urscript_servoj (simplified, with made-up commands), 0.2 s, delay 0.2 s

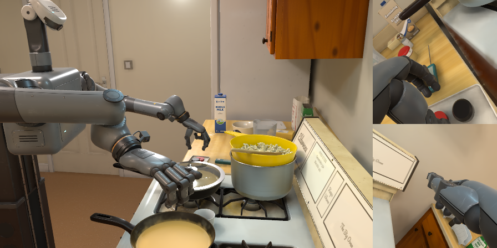R joints 110 121 -115 127 -143 62 -96, 504 -468 1164, 32 -26 -91, 71 -58 41, 0, tips 66 95 79, 27 81 104, 6 85 110, -16 79 105. L joints 2 68 -18 116 44 -54 34, 543 355 988, 0 0 -100, -100 9 0, 47, tips 17 -15 124, 26 -78 125, 6 -78 124, -13 -40 67. Torso joints 768. Base. Camera 568 -1065 1507, -5 96 -28, 100 4 -3
right: servoj([1.9207, 2.1095, -2.0049, 2.2113, -2.4923, 1.0763, -1.6818])
right: rq_move(255)
right: set_thumb([0.066, 0.095, 0.079])
right: set_index([0.027, 0.081, 0.104])
right: set_middle([0.006, 0.085, 0.110])
right: set_ring([-0.016, 0.079, 0.105])
left: servoj([0.0383, 1.1890, -0.3153, 2.0298, 0.7687, -0.9447, 0.5879])
left: rq_move(130)
left: set_thumb([0.017, -0.015, 0.124])
left: set_index([0.026, -0.078, 0.125])
left: set_middle([0.006, -0.078, 0.124])
left: set_ring([-0.013, -0.040, 0.067])
set_torso([0.768])
set_base([0.000, 0.000, 0.0000])

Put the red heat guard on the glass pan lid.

right: servoj([1.9210, 2.1088, -2.0047, 2.2112, -2.4919, 1.0772, -1.6818])
left: servoj([0.1760, 1.2964, -0.3136, 1.7927, 1.4969, -0.8761, -0.3616])
left: set_thumb([0.017, -0.014, 0.123])
left: set_middle([0.006, -0.079, 0.124])
